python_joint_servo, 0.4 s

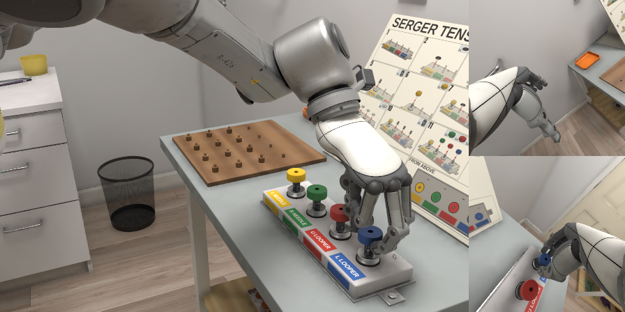R joints 108 72 -122 107 76 -80 130, 652 -453 888, -1 0 -100, 25 -97 0, 29, tips 15 27 134, 27 72 135, 6 74 136, -11 47 60. L joints 62 77 -23 123 79 -98 55, 583 338 1087, 0 0 -100, -100 0 0, 104, tips 9 10 133, 25 -112 135, 6 -113 135, -11 -113 131. Torso joints 571. Base. Camera 381 -900 1222, 20 89 -41, 97 -24 -4
right.servo_j([1.885, 1.258, -2.133, 1.875, 1.327, -1.392, 2.273])
right.gripper.move(0.029)
right.move_thumb(0.015, 0.027, 0.134)
right.move_index(0.027, 0.072, 0.135)
right.move_middle(0.006, 0.074, 0.136)
right.move_ring(-0.011, 0.047, 0.060)
left.servo_j([1.084, 1.349, -0.407, 2.150, 1.373, -1.708, 0.959])
left.gripper.move(0.104)
left.move_thumb(0.009, 0.010, 0.133)
left.move_index(0.025, -0.112, 0.135)
left.move_middle(0.006, -0.113, 0.135)
left.move_ring(-0.011, -0.113, 0.131)
torso.move(0.571)
base.move(0.000, 0.000, 0.000)

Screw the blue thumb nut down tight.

right.servo_j([1.844, 1.515, -2.143, 2.001, 1.015, -0.849, 1.503])
right.gripper.move(0.031)
right.move_thumb(0.014, 0.027, 0.134)
right.move_index(0.026, 0.074, 0.135)
right.move_middle(0.006, 0.075, 0.136)
right.move_ring(-0.011, 0.043, 0.070)
left.servo_j([1.084, 1.348, -0.408, 2.148, 1.371, -1.707, 0.958])
